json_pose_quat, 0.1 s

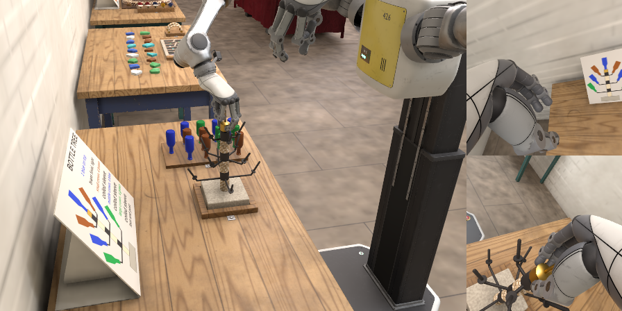R 573 4 1027, 0 -1 -100, -54 84 -1, 19, tips 16 32 134, 26 68 134, 7 69 134, -11 47 60. L 528 382 1346, 7 -16 -98, -91 -42 0, 39, tips 14 -23 134, 26 -78 136, 7 -78 136, -11 -43 71. Base. Camera 825 1168 1577, -20 -85 -48, -97 22 1
{"right": {"position": [0.573, 0.004, 1.027], "rotation": [0.001, 0.280, -0.960, 0.007], "gripper": 0.019, "thumb": [0.016, 0.032, 0.134], "index": [0.026, 0.068, 0.134], "middle": [0.007, 0.069, 0.134], "ring": [-0.011, 0.047, 0.060]}, "left": {"position": [0.528, 0.382, 1.346], "rotation": [0.047, 0.840, -0.535, 0.073], "gripper": 0.039, "thumb": [0.014, -0.023, 0.134], "index": [0.026, -0.078, 0.136], "middle": [0.007, -0.078, 0.136], "ring": [-0.011, -0.043, 0.071]}, "base": [0.000, 0.000, 0.000]}

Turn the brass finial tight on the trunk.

{"right": {"position": [0.572, 0.007, 1.026], "rotation": [0.001, 0.053, -0.999, -0.003], "gripper": 0.004, "thumb": [0.017, 0.050, 0.129], "index": [0.025, 0.065, 0.133], "middle": [0.007, 0.063, 0.132]}, "left": {"position": [0.528, 0.383, 1.346], "rotation": [0.046, 0.840, -0.535, 0.073], "ring": [-0.011, -0.044, 0.071]}}
